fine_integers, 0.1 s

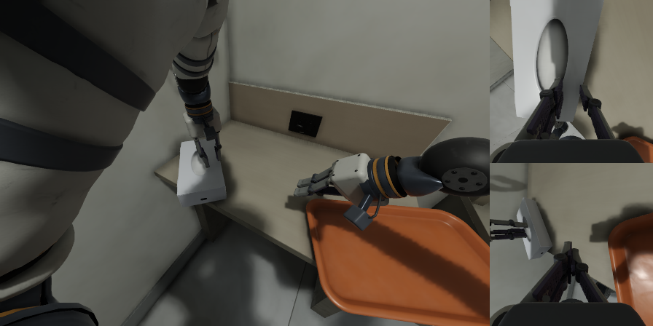R 430 54 114, 14 67 -73, 17 -74 -65, 0. L 431 335 94, 7 -2 -100, 83 -56 6, 30. Camera 145 43 409, 65 39 -65, 51 -86 0
42969,5397,11433,-23938,-1347,-2499,0,43100,33549,9445,27306,14577,796,2990

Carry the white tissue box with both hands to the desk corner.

43020,8224,10733,-23189,-1259,-2577,4,40991,35894,9445,25669,16582,1274,5117
